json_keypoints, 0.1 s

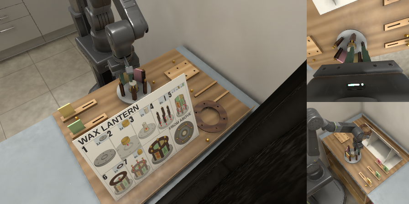R 470 -108 162, 0 0 -100, -19 -98 0, 23. Base. Camera 944 -339 760, -44 35 -83, 61 79 1
{"arm": {"points": [470.5, -108.9, 282.5, 474.2, -87.3, 162.6, 466.0, -129.2, 162.4]}, "base": [0.0, 0.0, 0.000]}

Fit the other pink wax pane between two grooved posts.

{"arm": {"points": [505.9, -165.5, 279.8, 519.1, -148.4, 159.8, 493.7, -182.7, 159.7]}}
